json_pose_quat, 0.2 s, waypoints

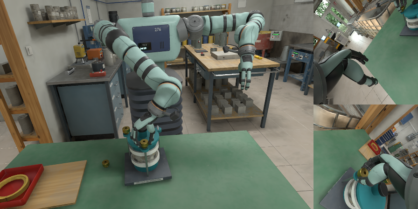R 542 -110 176, 0 0 -100, 0 -100 0, 23, tips 14 21 104, 20 57 106, 5 57 105. L 423 312 301, 0 0 -100, -94 33 0, 56, tips 13 -5 105, 21 -73 106, 6 -73 105. Base. Camera 1098 -127 574, -90 11 -42, 16 99 -7
{"right": {"position": [0.542, -0.110, 0.176], "rotation": [0.001, 1.000, -0.001, 0.001], "gripper": 0.023, "thumb": [0.014, 0.021, 0.104], "index": [0.020, 0.057, 0.106], "middle": [0.005, 0.057, 0.105]}, "left": {"position": [0.423, 0.312, 0.301], "rotation": [0.000, -0.578, 0.816, 0.002], "gripper": 0.056, "thumb": [0.013, -0.005, 0.105], "index": [0.021, -0.073, 0.106], "middle": [0.006, -0.073, 0.105]}, "base": [0.000, 0.000, 0.000]}

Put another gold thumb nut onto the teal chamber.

{"right": {"position": [0.542, -0.110, 0.178], "rotation": [0.002, 0.990, 0.141, 0.000], "gripper": 0.026, "thumb": [0.014, 0.020, 0.105], "index": [0.020, 0.059, 0.106], "middle": [0.005, 0.058, 0.105]}, "left": {"position": [0.423, 0.312, 0.302], "rotation": [0.001, -0.579, 0.815, 0.001]}}
